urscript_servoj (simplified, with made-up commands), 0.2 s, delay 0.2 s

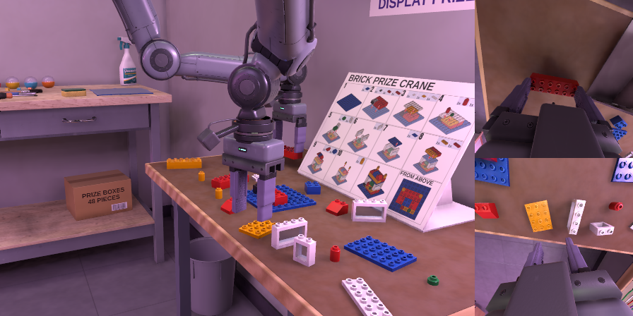R joints 55 43 -101 110 -63 -35 114, 300 -189 63, 0 0 -100, 60 -80 0, 46. L joints 15 1 5 75 13 -90 4, 514 306 56, 0 0 -100, 38 -93 0, 88. Torso joints 573. Base. Camera 148 -866 332, 18 95 -25, 98 -18 1
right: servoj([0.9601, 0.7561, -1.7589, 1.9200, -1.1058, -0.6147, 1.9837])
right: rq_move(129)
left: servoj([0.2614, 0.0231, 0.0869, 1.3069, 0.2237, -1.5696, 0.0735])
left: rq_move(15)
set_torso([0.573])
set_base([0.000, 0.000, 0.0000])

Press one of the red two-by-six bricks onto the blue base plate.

left: servoj([0.1698, 0.0189, -0.1226, 1.5336, 0.2865, -1.7034, 0.1897])
left: rq_move(42)
